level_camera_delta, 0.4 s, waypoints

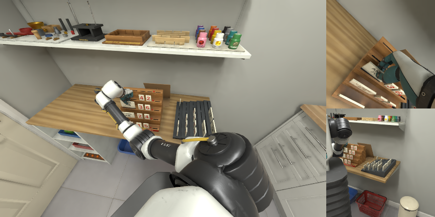R -248 509 556, 5 100 5, 5 -5 100, 1, tips 15 38 125, 23 55 125, 6 54 125, -10 43 56, -22 42 51. Base. Head -45 46. Camera 686, 0 72 70, 100 0 0

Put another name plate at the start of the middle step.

R498504502498499496499t501514495i500496499m500493496r500500500l501499501 B499500500 E501500
